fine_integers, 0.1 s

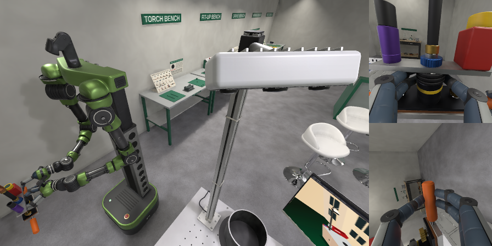R 509 -109 981, 88 -14 -46, -46 6 -89, 16, tips 0 -18 145, 12 15 145, -12 16 145. L 541 24 1028, 99 -15 -6, -15 -99 0, 39, tips 0 28 144, 12 -29 146, -12 -28 147. Base. Camera 382 955 1866, -66 -46 -59, -57 82 1
50904,-10941,98056,-14634,16827,-10341,1648,0,-1820,14474,1151,1522,14514,-1152,1555,14507,54102,2403,102799,22108,-1709,20749,3883,0,2756,14417,1151,-2901,14608,-1152,-2773,14653,0,0,0

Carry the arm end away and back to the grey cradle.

51210,-10903,97896,-14645,16875,-10301,192,0,939,13222,1151,-874,13314,-1152,-1023,13128,54349,2455,102948,22051,-1704,20625,2425,0,-350,13147,1151,-180,13742,-1152,-109,13750,-352,-56,-17
